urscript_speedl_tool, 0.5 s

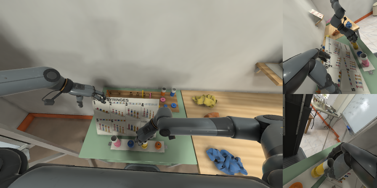R 19 645 163, 1 100 -1, -92 0 -38, 28, tips 16 24 123, 25 68 125, 6 69 124, -14 42 57. L -260 471 308, 0 100 0, -96 0 -29, 96, tips 17 12 122, 29 -106 123, 6 -107 125, -13 -40 66. Base. Camera 786, 0 79 62, 100 0 0

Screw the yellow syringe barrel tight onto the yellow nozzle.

speedl(in_tool([-0.004, 0.002, 0.001, 0.00, -0.01, 1.94]), a=5) # right
rq_move(220) # right
set_thumb([0.000, 0.000, 0.000]) # right
set_index([0.000, 0.000, 0.000]) # right
set_middle([0.000, 0.000, 0.000]) # right
set_ring([0.000, 0.000, 0.000]) # right
speedl(in_tool([0.000, 0.000, 0.000, 0.00, 0.00, 0.00]), a=5) # left
rq_move(0) # left
set_thumb([0.000, 0.000, 0.000]) # left
set_index([0.000, 0.000, 0.000]) # left
set_middle([0.000, 0.000, 0.000]) # left
set_ring([0.000, 0.000, 0.000]) # left
set_base([0.000, 0.000, 0.000])
